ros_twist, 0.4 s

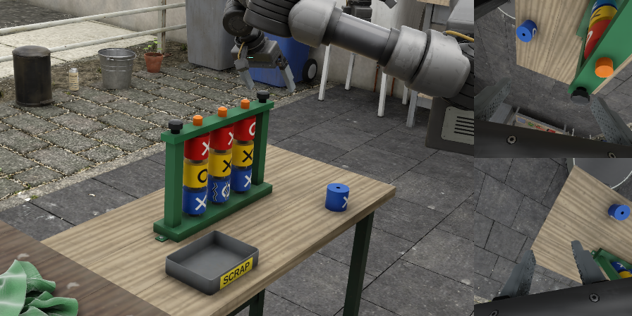R 394 -312 367, 0 0 -100, -42 91 0, 50. L 526 18 322, -27 -45 -85, 95 -25 -17, 110. Base. Camera 56 1536 783, 31 -87 -38, -93 -36 6

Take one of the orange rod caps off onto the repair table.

right_twist: {linear: {x: 0.000, y: 0.000, z: 0.000}, angular: {x: 0.00, y: 0.00, z: 0.00}}
right_gripper: {position: 0.050}
left_twist: {linear: {x: 0.043, y: 0.014, z: 0.034}, angular: {x: 0.57, y: -0.34, z: -0.13}}
left_gripper: {position: 0.110}
cmd_vel: {linear: {x: 0.000, y: 0.000}, angular: {z: 0.000}}
